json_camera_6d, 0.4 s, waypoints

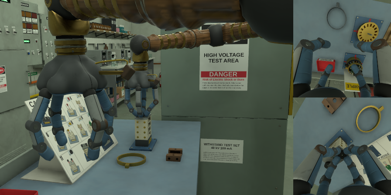R -21 64 1295, 2 98 17, -99 -1 15, 20, tips 0 -19 177, 20 0 177, 0 20 177, -20 -1 177. L -142 94 624, 2 99 17, 68 11 -72, 99, tips 0 59 179, 60 0 179, 0 -59 179, -59 0 179. Camera 1274, -2 -99 -17
{"right": {"position": [-0.021, 0.064, 1.295], "rotation": [-0.153, 0.173, -0.973, -0.988, -0.006, 0.154], "gripper": 0.020, "thumb": [0.000, -0.019, 0.177], "index": [0.020, 0.000, 0.177], "middle": [0.000, 0.020, 0.177], "ring": [-0.020, -0.001, 0.177]}, "left": {"position": [-0.142, 0.094, 0.624], "rotation": [0.731, -0.128, 0.670, 0.682, 0.110, -0.723], "gripper": 0.099, "thumb": [0.000, 0.059, 0.179], "index": [0.060, 0.000, 0.179], "middle": [0.000, -0.059, 0.179], "ring": [-0.059, 0.000, 0.179]}}

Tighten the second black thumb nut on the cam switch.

{"right": {"position": [-0.023, 0.063, 1.294], "rotation": [-0.807, 0.112, -0.580, -0.591, -0.124, 0.797], "gripper": 0.005, "thumb": [0.000, -0.005, 0.169], "index": [-0.001, 0.002, 0.164], "middle": [-0.001, -0.001, 0.164], "ring": [0.001, -0.001, 0.164]}, "left": {"position": [-0.142, 0.094, 0.623], "rotation": [0.731, -0.128, 0.670, 0.682, 0.110, -0.723], "gripper": 0.099, "thumb": [0.000, 0.059, 0.179], "index": [0.060, 0.000, 0.179], "middle": [0.000, -0.060, 0.179], "ring": [-0.060, 0.000, 0.179]}}
